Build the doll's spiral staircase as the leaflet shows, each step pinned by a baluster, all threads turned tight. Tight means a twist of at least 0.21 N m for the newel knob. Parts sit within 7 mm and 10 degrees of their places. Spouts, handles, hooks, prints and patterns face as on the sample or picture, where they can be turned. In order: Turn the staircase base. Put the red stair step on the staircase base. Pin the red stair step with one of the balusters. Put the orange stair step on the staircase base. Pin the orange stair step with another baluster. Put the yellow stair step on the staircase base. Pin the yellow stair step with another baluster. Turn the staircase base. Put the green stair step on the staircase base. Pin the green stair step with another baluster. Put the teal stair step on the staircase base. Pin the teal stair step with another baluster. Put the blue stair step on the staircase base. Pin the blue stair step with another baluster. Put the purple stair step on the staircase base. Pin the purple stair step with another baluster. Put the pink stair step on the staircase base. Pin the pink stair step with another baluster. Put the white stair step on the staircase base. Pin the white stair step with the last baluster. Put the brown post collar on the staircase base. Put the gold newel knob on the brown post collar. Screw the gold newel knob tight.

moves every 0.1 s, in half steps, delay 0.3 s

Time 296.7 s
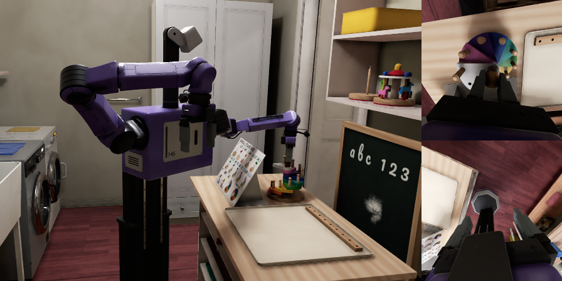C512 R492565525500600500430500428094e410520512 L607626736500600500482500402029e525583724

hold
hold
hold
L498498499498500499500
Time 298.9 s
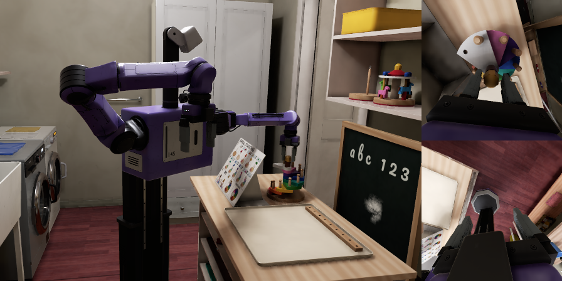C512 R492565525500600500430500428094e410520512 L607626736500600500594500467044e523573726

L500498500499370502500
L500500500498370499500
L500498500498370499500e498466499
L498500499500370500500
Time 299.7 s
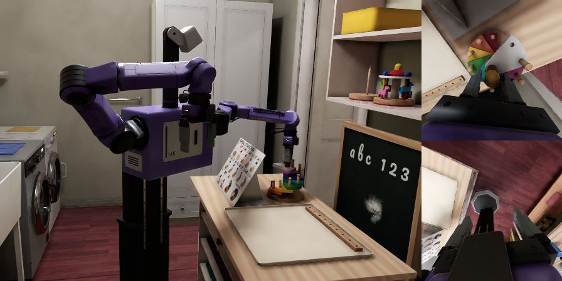C512 R492565525500600500430500428094e410520512 L607626736501600500534500594044e524561727

L498498499500370500500e508462493
L500498500499370502500
L500500500498370499500
L500500500498370499500e511466490
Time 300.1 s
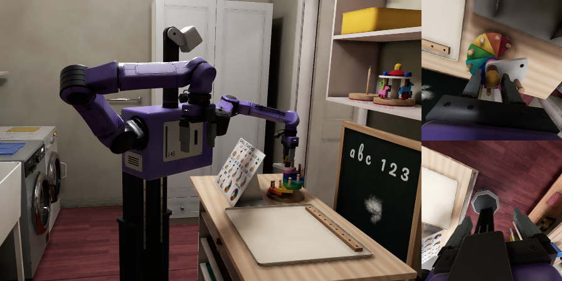C512 R492565525500600500430500428094e410520512 L607626736500600500458500591044e525555726

L500500500500370500500
L500498500499370502500
L500498500500380500500
L500500500500398500500e509474489
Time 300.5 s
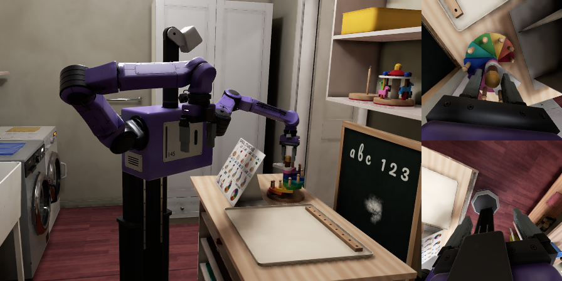C512 R492565525500600500430500428094e410520512 L607626736501600499406501535044e527548724

L498500499500428500500
hold
L500500500500486500500
hold
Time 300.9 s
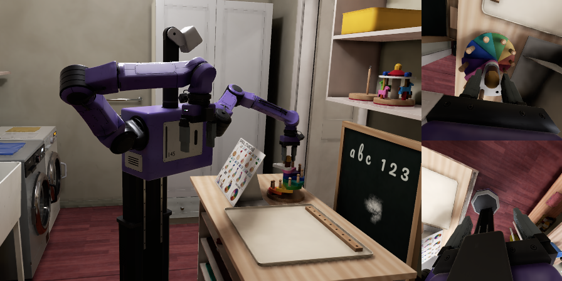C512 R492565525500600500430500428094e410520512 L607626736500600500405500468044e529542721

L500500500
hold
L500500500500500500460
L500500500500500500460
L500500500500500500467
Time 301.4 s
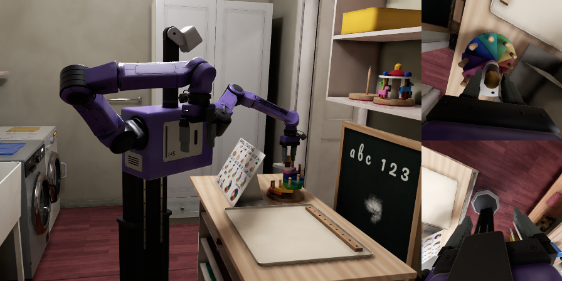C512 R492565525500600500430500428094e410520512 L607626736500600500409500458044e530541721

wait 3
L500502500
hold
hold
L500502500500524500500
L500502500500550500500
L500502500500586500500
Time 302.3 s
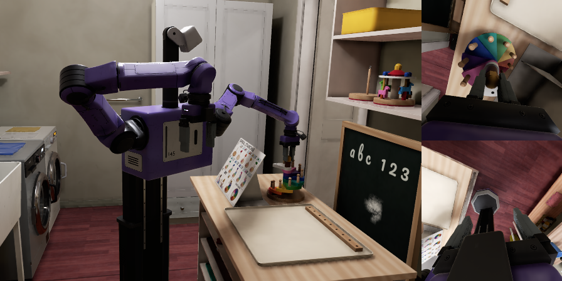C512 R492565525500600500430500428094e410520512 L607626736500600500409500458029e530541721

L500502500500610500500
L500502500500624500500e482540516
L502502501500630500500
L502502501501630498500
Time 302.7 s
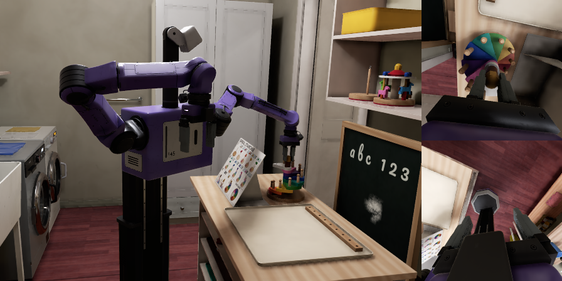C512 R492565525500600500430500428094e410520512 L607626736500600500401500489029e529543722

L502502501501630498500
L502502501501630498500e489538510
L504502500501630498500
L504502500501630498500
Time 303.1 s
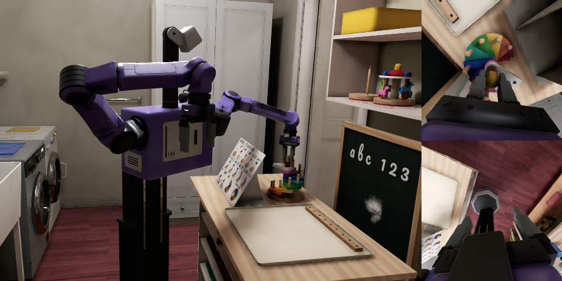C512 R492565525500600500430500428094e410520512 L607626736500600500421500561029e527549724

L504502500499630497500e492544507
L503502499499632497500
L503500497499632497500
L503500497499630497500
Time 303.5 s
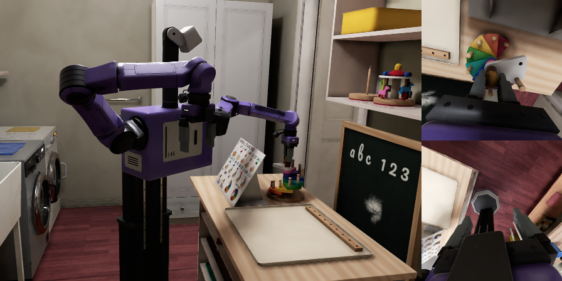C512 R492565525500600500430500428094e410520512 L606626736500600500486500599029e525555726

L503500497499630497500e497542503
L504500495499630497500
L504500495499630497500
L503500495499630497500
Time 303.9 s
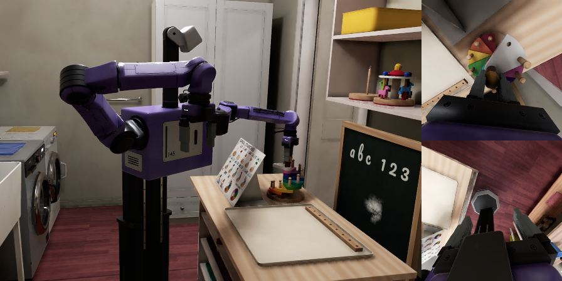C512 R492565525500600500430500428094e410520512 L606626736500600500560500580029e524562727

L503500495498632499500e499540497
L503500495498632499500
L500500496498632499500
L499500497499630497500e500538496
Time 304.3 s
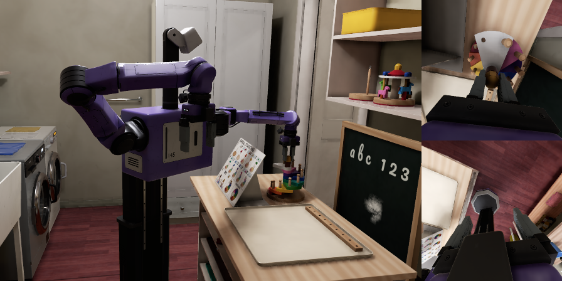C512 R492565525500600500430500428094e410520512 L607626736500600500599500515029e523568727

L497500497498630499500
L497500497498630499500
L497500497498630499500e503538493
L497500497498630499500
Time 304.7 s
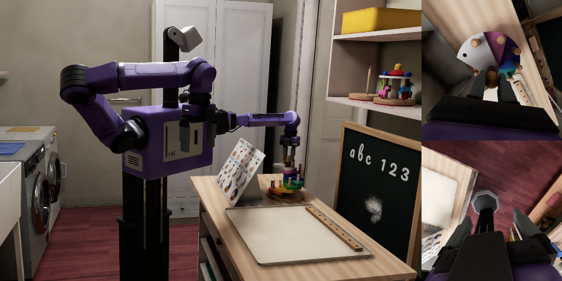C512 R492565525500600500430500428094e410520512 L607626736500600500580500441029e524574726

L497500497498628499500
L496500498498612499500
L496500498498590499500e503526493
L496500498498554499500
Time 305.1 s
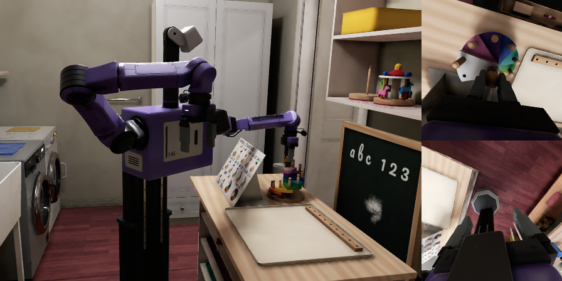C512 R493565525500600500430500428094e410520512 L607626736500600500516500401029e524580725

hold
L497500501
hold
hold
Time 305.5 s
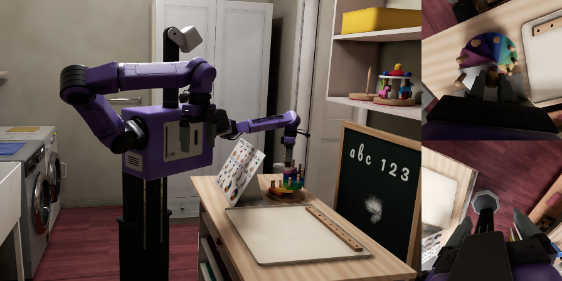C512 R493565525500600500430500428094e410520512 L607626735500600500467500406029e525584724

L497500501498500499515
hold
hold
hold
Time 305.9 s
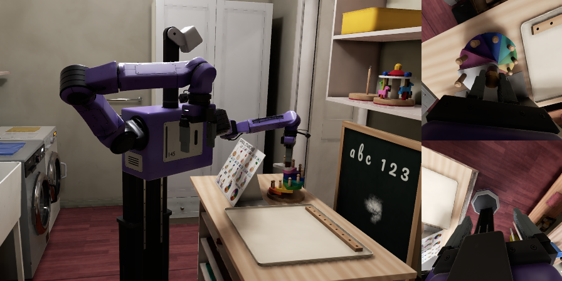C512 R493565525500600500430500428094e410520512 L607626735500600500466500406030e525585724

L501500498500494500500
L501500498500476500500
L498500499500450500500
L498498499500416500500
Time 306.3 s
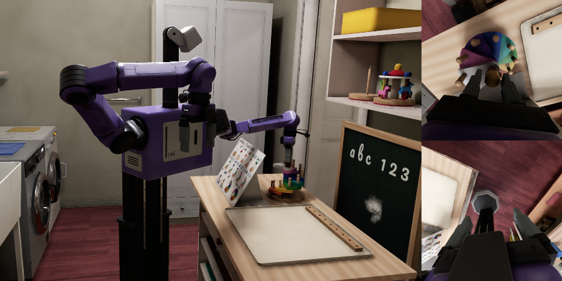C512 R492565525500600500430500428094e410520512 L607626736501600499466499406044e525585724

L497498501499392502500e497474507
L500500500499376502500
L500500500499372502500
L500500500500370500500e497468507
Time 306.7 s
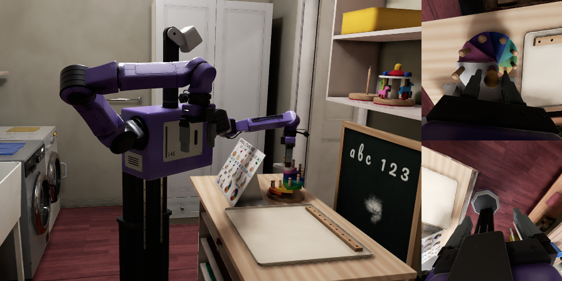C512 R492565525500600500430500428094e410520512 L607626736501600499498499400044e524583725

L500498500500370500500
L500498500500370500500
L500500500500370500500e500466504
L500500500500370500500
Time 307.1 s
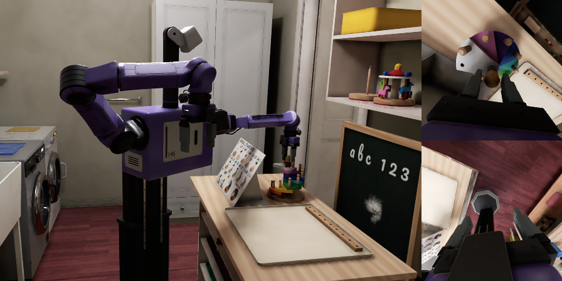C512 R492565525500600500430500428094e410520512 L607626736500600499568499426044e524577726

L500500500500370500500
L500500500497368501500e504470502
L500500500497368501500
L500500500500370500500
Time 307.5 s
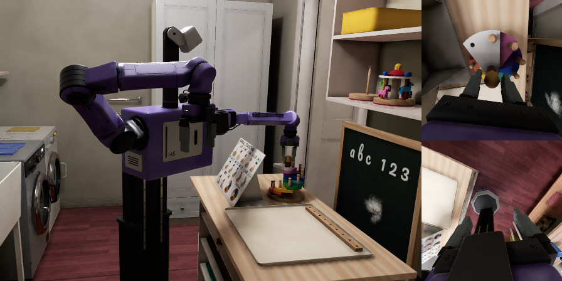C512 R492565525500600500430500428094e410520512 L607626736501600500600499495044e523571727

L500498500500370500500
L498498499500370500500e503466499
L498498499497370501500
L500500500499370502500
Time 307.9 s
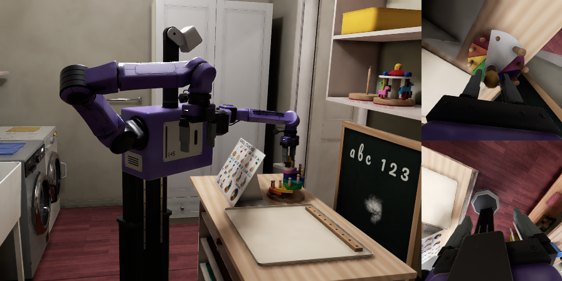C512 R492565525500600500430500428094e410520512 L607626736500600500574500567044e524565727

L500500500499370502500
L500500500500370500500e509466495
L500500500500370500500
L500500500500370500500
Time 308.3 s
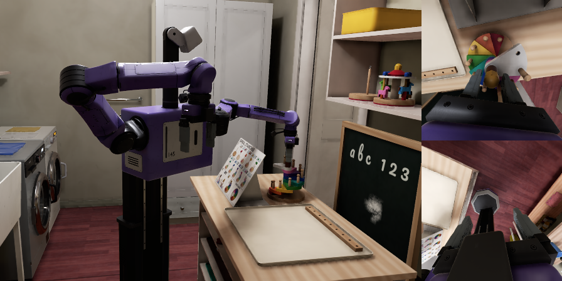C512 R492565525500600500430500428094e410520512 L607626736500600499505501600044e524559726

L500500500500370500500
L500498500498370499500e509466491
L500498500498370499500
L500500500498370499500
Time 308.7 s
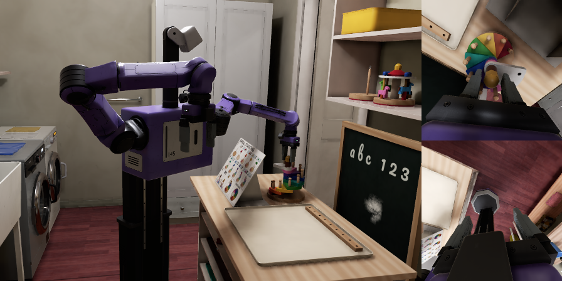C512 R492565525500600500430500428094e410520512 L607626736500600500434500575044e526552725

L498500499500372500500
L498500499500390500500e515470487
L500498500500412500500
L500500500500446500500
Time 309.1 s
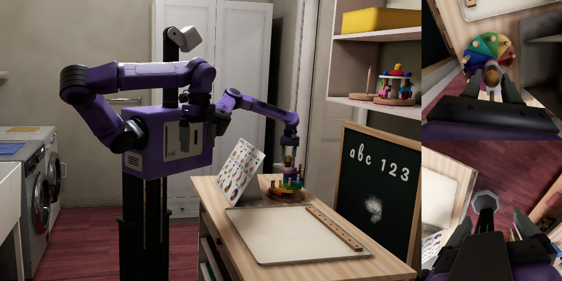C512 R492565525500600500430500428094e410520512 L607626736501600499400501507044e528546723

hold
hold
hold
hold
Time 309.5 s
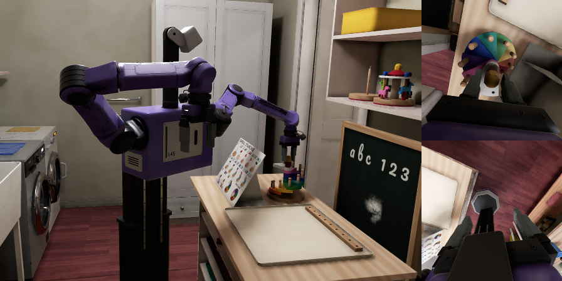C512 R492565525500600500430500428094e410520512 L607626736501600500409500459044e530541721

L500498500500500500460
L500498500500500500460
L500498500500500500460
L500500500500500500490
L500500500500500500490
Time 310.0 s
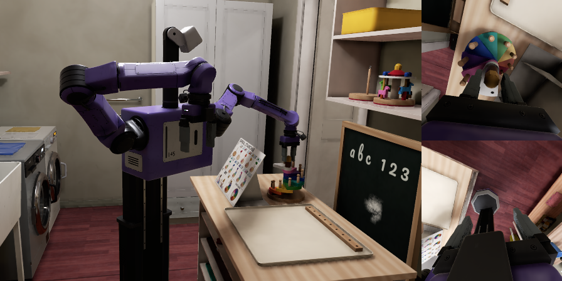C512 R492565525500600500430500428094e410520512 L607626736501600500409500458031e530541721

L500502500500500500490
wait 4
L500502500500524500500
L500502500500550500500
L500502500500586500500
L500502500500610500500e482536516
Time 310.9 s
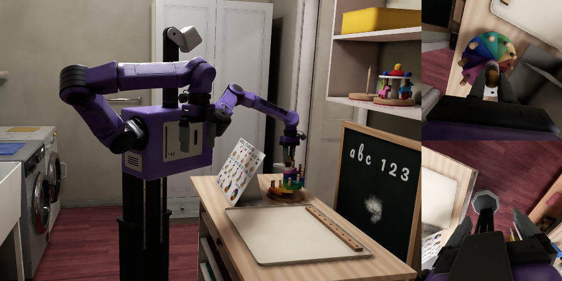C512 R492565525500600500430500428094e410520512 L607626736501600500409500458029e530541721

L500502500500626500500
L500502500500630500500
L500502500500630500500
L500502500501630498500e488540512
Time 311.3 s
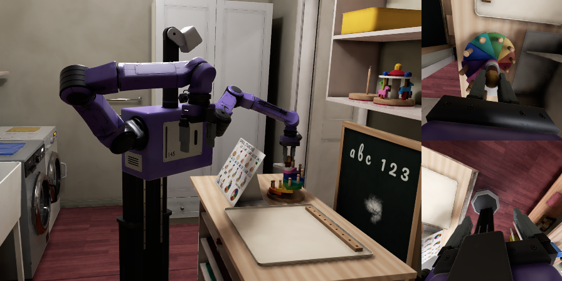C512 R492565525500600500430500428094e410520512 L607626736500600500400500498029e529544722

L500502500501630498500
L500502500501632498500
L500502500501632498500e490542508
L500502500501630498500
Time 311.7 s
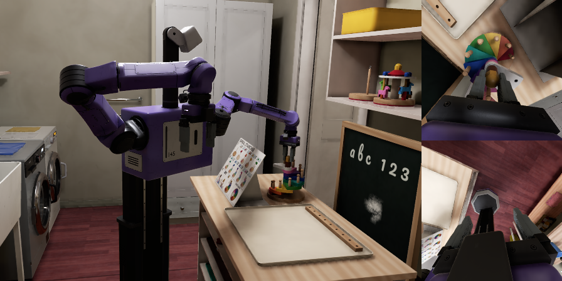C512 R492565525500600500430500428094e410520512 L607626736500600499427500568029e526551725

L500502500501630498500
L500502500501630498500
L500500500499630497500e491544505
L500500500499630497500
